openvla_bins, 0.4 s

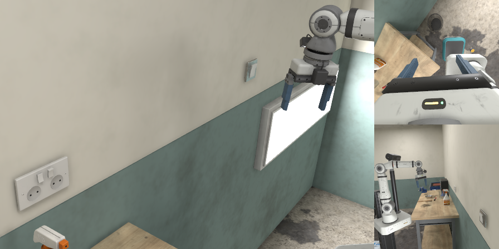R 307 -51 1126, -12 87 47, 97 0 24, 99. Camera 1771, 6 -91 -42

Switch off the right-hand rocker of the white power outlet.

55 148 108 165 91 142 105
